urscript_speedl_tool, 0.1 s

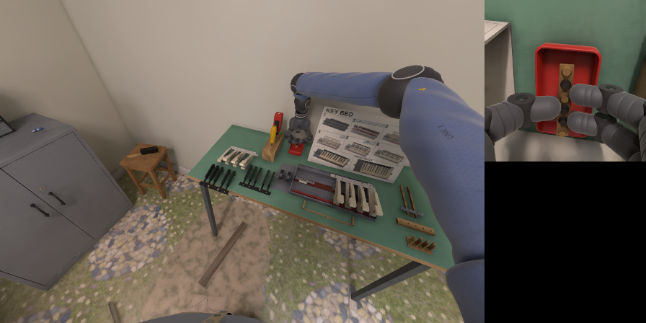R 320 649 846, 12 99 6, -92 9 38, 7, tips 0 -16 159, 15 13 160, -15 13 160. Base. Camera 704, -1 69 73, 100 1 0

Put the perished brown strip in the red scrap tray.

speedl(in_tool([-0.005, 0.005, 0.081, -0.02, -0.01, 0.04]), a=5)
rq_move(255)
set_thumb([0.000, 0.000, 0.000])
set_index([0.000, 0.000, 0.000])
set_middle([0.000, 0.000, 0.000])
set_base([0.000, 0.000, 0.00])
